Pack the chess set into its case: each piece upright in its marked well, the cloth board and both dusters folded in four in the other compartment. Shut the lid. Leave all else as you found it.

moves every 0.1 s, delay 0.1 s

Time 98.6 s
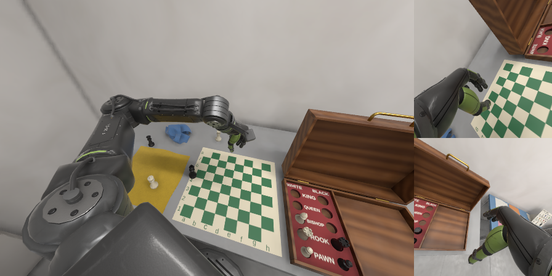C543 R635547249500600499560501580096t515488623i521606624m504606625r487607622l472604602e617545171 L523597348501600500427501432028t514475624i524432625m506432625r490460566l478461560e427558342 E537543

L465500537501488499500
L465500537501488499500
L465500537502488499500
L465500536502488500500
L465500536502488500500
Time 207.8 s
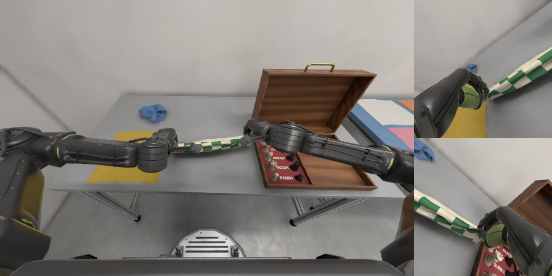C549 R541608346497597525487475596000t517544622i523558624m505555623r490543556l478542551e618566281 L466608335497597525513525404000t516455622i523446624m505447623r490457556l478459551e394562298 E500549

R500513487501500500500 L500513487501500500500
R500513487501500500500 L499513487502500500500
R499513487501500500500 L499513487
R499513487502500500500e502504495 L500513487501500500500
R500513488 L500513487501500500500
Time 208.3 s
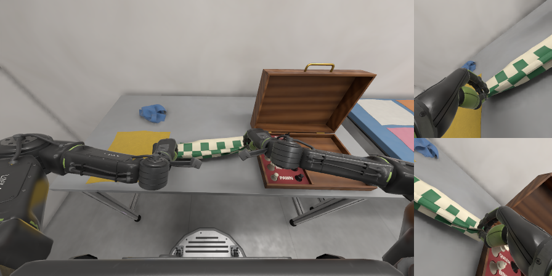C549 R541615340496596527487473595000t517544622i523558624m505555623r490543556l478542551e619569278 L466616329496596527513527405000t516455622i523446624m505447623r490457556l478459551e395568298 E500549

R500513488 L500513488
R500514488501500500500 L499514488501500500500
R500514488 L499513488501500500500
R500511490 L499511490e502507499
R500507493 L500508493e503504501
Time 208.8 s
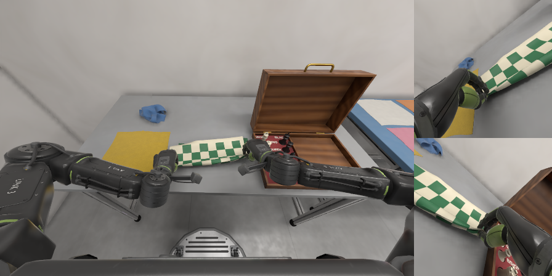C549 R541623334496596529487471595000t517544622i523558624m505555623r490543556l478542551e619573275 L466623323496596529512529405000t516455622i523446624m505447623r490457556l478459551e396574297 E500549

R500503496501500500500 L500503496
hold
L499499499
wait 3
L500499499501500500500
hold
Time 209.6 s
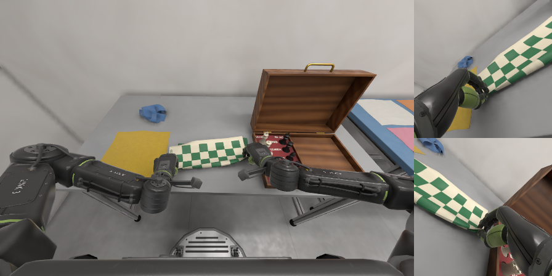C549 R541625333496595530487470595000t517544622i523558624m505555623r490543556l478542551e620574274 L466625321496596529513529405000t516455622i523446624m505447623r490457556l478459551e396574297 E500549

hold
hold
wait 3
R499495501 L499494502499500500500
R499490504499500500500 L499488506
R499485507498501500500 L498482510499501500500
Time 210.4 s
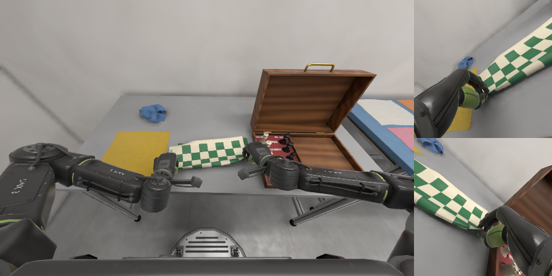C549 R541623334496596529487471595000t517544622i523558624m505555623r490543556l478542551e619573275 L466623323496596529512529405000t516455622i523446624m505447623r490457556l478459551e396573297 E500549

R499482509498502500500 L498478512498502500500
R499480509498502499500 L498475513498502500500e493478501
R499480509498501499500 L498475513498501500500
R499480510498501500500 L498475514498501499500
R499480510498501500500 L499475513498501499500
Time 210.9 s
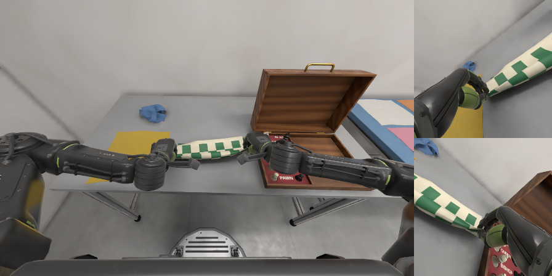C549 R541613339497597525490475596000t517544622i523558624m505555623r490543556l478542551e618569279 L465610330498597525510525404000t516455622i523446624m505447623r490457556l478459551e392563297 E500549

R499479510497502500500e497487510 L498475513498501500500
R499479510 L498475514497502500500
R498480509498501500500 L498475514
R499481509498502499500 L498476514498501500500
R499481511498502499500 L498477515498501500500e499484500
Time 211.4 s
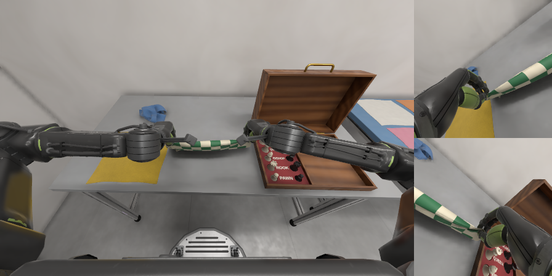C549 R540603344499598521492479597000t517544622i523558624m505555623r490543556l478542551e616563284 L465598337498598521508521402000t516455622i523446624m505447623r490457556l478459551e390555296 E500549

R498482514498501500500 L498478517498502500500
R498483515498501500500 L497479518498502500500
R497483515498502500500 L497479519498501499500
R497483515498502500500 L497480520498501499500
R498483515498502500500 L497480520498502500500
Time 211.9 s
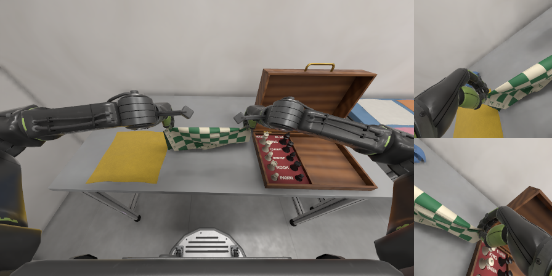C549 R539594352499599517495483598000t517544622i523558624m505555623r490543556l478542551e612559290 L463587348500599516505516401000t516455622i523446624m505447623r490457556l478459551e390548296 E500549

R498484515498501500500e490489511 L498480519498502500500
R498484515498501500500 L498480519498501500500
R498484515498502500500 L498480519498501500500
R498484515498502500500 L498480519498501500500
R498483515498502500500 L497480519499502500500e507488504
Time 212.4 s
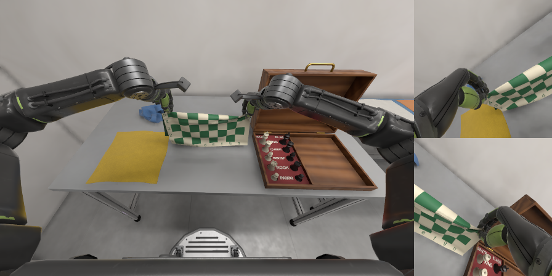C549 R538587361500599512498488599000t517544622i523558624m505555623r490543556l478542551e607554296 L462577358500599511502511401000t516455622i523446624m505447623r490457556l478459551e393544298 E500549

R497485515498501500500 L497481519499502500500
R498489518499501500500 L497486522
R499494522 L498492524500501500500
R499497524501501499500 L499495526
R499497524501501500500 L499496526500501500500
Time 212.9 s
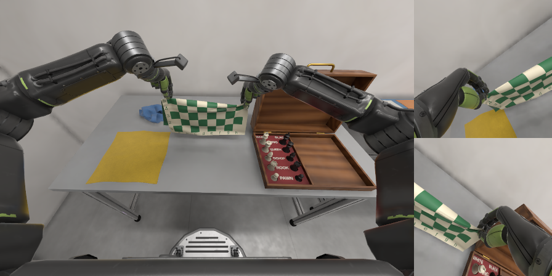C549 R537582372500600510500490600000t517544622i524558624m505555623r490543556l478542551e600552301 L462571371500600510500510400000t516455622i523446624m505447623r490457556l478459551e397541301 E500549

R499497523501501500500 L499497526
R499497523501501500500 L498497526501501500500
R499497523501501500500 L498496526
R499497523500502500500e484495510 L498496525501501500500
R499498519 L499497520
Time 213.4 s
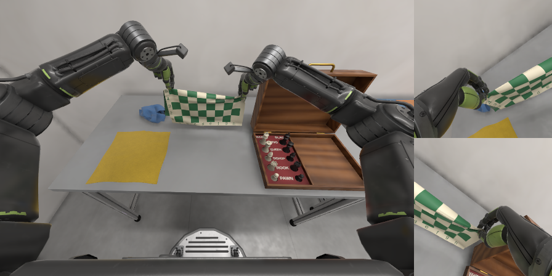C549 R536582385500600510502490600000t517544622i524558624m505555623r490543556l478542551e593551306 L461570385500600510498510400000t516455622i523446624m505447623r490457556l478459551e404541305 E500549

R500498513 L499497514
R500499505 L499498506
hold
L500498499
hold
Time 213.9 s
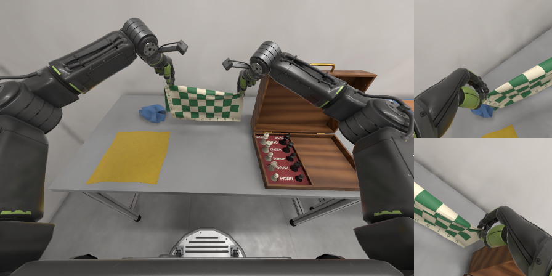C549 R536582388500600510502490599000t517544622i524558624m505555623r490543556l478542551e590551307 L461570390500599510498510401000t516455622i523446624m505447623r490457556l478459551e407541307 E500549

hold
hold
hold
hold
hold
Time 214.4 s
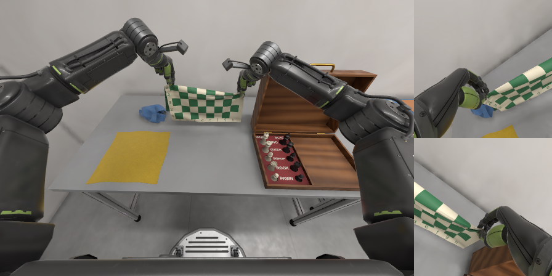C549 R536582388500600510502490599000t517544622i524558624m505555623r490543556l478542551e590551307 L461570390500599510498510401000t516455622i523446624m505447623r490457556l478459551e407541307 E500549

hold
hold
hold
hold
hold
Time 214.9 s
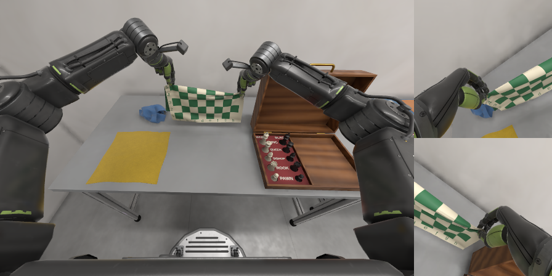C549 R536582388500600510502490599000t517544622i524558624m505555623r490543556l478542551e590551307 L461570390500599510498510401000t516455622i523446624m505447623r490457556l478459551e407541307 E500549

hold
hold
hold
hold
hold
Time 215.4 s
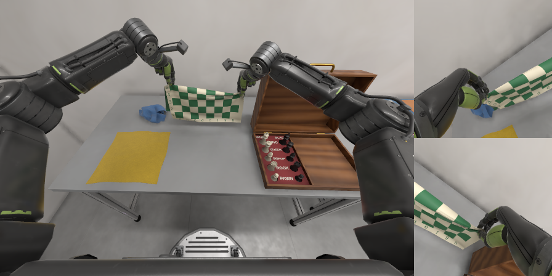C549 R536582388500600510502490599000t517544622i524558624m505555623r490543556l478542551e590551307 L461570390500599510498510401000t516455622i523446624m505447623r490457556l478459551e407541307 E500549

hold
hold
hold
hold
hold
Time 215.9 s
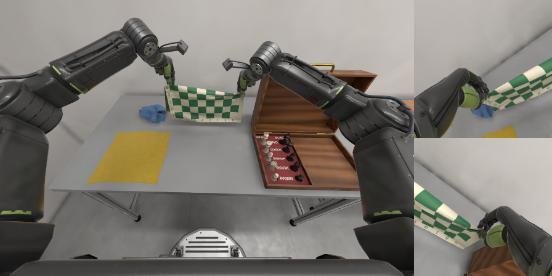C549 R536582388500600510502490599000t517544622i524558624m505555623r490543556l478542551e590551307 L461570390500599510498510401000t516455622i523446624m505447623r490457556l478459551e407541307 E500549

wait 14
R501503497501500500500 L500503497
R501508495 L500507495
R501514493501500500500 L501512492501500500500e494504497
R501517491501500500500 L501515490
R502516487502500500500 L501514487502500500500
R502513484502500500500 L502511484502500500500
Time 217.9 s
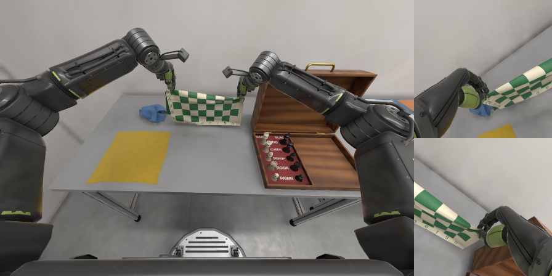C549 R537588385500599512503488599000t517544622i524558624m505555623r490543556l478542551e594555305 L461575386500599512498512401000t516455622i523446624m505447623r490457556l478459551e403544305 E500549

R502509482503499500500 L502508480503500500500
R502507480503499500500 L502506477503500500500
R503506478503500500500e514501490 L502506476503499500500
R503506478503500500500e513502490 L503505477503499500500
R503505479503499500500 L503505477503500500500
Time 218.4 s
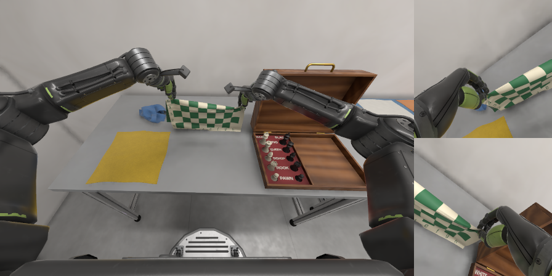C549 R538593376500598518502482598000t517544622i524558624m505555623r490543556l478542551e602558299 L463580376500598517499517402000t516455622i523446624m505447623r490457556l478459551e397547301 E500549

R502506480502499500500 L502505478502500500500
R503506481502499499500 L502507478502499500500
R503507483502498499500 L503508478502498500500
R503507484502498500500 L503508478502498500500e496503497
R503508483502498500500 L502507478502498500500e497500497
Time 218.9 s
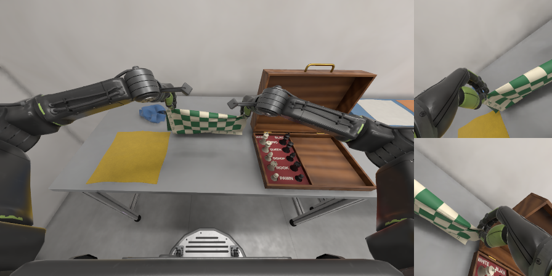C549 R539597366500597522499478597000t517544622i524558624m505555623r490543556l478542551e608561294 L464584365500598522501522402000t516455622i523446624m505447623r490457556l478459551e393549299 E500549

R503508483502498500500 L503508478501498500500
R503508483501498500500 L503509478501498500500
R502507484501498500500 L502509480502498500500
R502509485502498500500 L501511480502499500500
R501510485 L501512481502499500500
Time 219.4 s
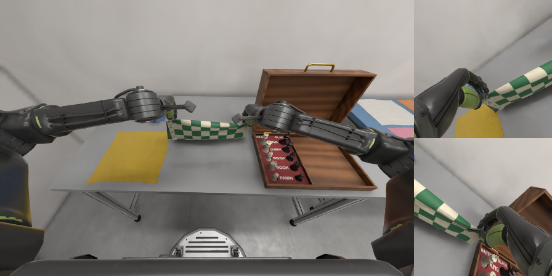C549 R540601358499597525496475597000t517544622i524558624m505555623r490543556l478542551e612564288 L465589354499597526504526403000t516455622i523446624m505447623r490457556l478459551e392552297 E500549

R501509485502499500500 L501513481502498500500
R501509485502499500500 L501513481
R502510485502499500500 L501513481501499500500
R501510485502498500500e506502491 L501514481502499501500
R501510485 L501514482
